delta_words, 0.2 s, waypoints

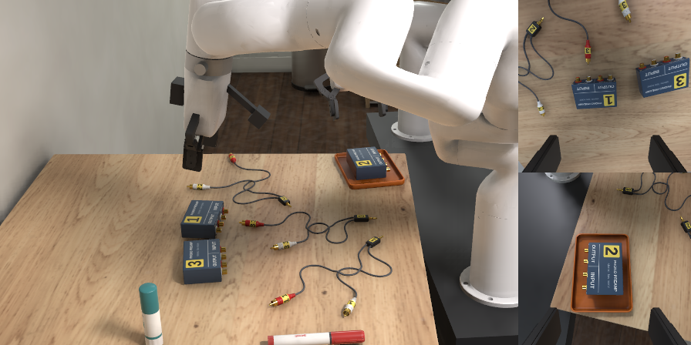R 176 615 1529, 5 88 -48, -99 -1 -13, 89. L -123 558 1242, -16 99 4, -22 0 -98, 89. Camera 718, -2 44 90, 100 4 0

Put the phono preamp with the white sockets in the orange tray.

R left 2 up 33 away 14 tipaway 0 L right 0
